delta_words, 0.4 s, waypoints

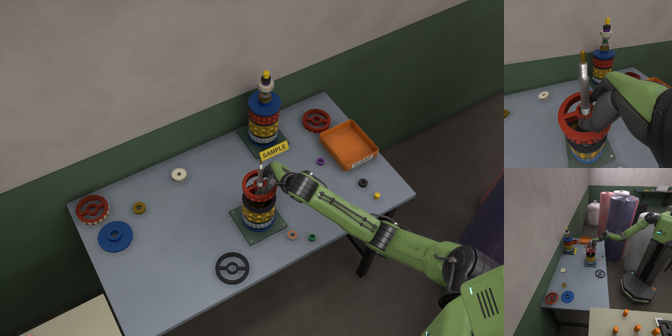R 52 1367 919, -55 84 5, 9 0 100, 19, tips 15 24 124, 14 70 125, 7 45 63, -10 43 56. Base. Camera 1590, 1 81 58, 100 -2 0

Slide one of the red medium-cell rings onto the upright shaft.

R down 34 ccw 1 close 15t502522494i504480494m500499500r500499500 B500500500
